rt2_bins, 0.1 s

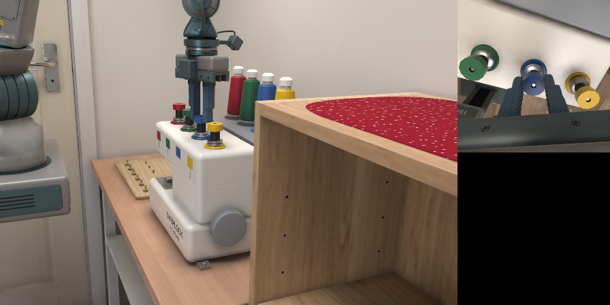R 430 -233 972, 0 0 -100, 38 -93 0, 27. Camera 114 -1116 1160, 38 88 -27, 92 -39 2

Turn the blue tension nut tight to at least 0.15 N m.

0 128 128 128 128 128 88 255
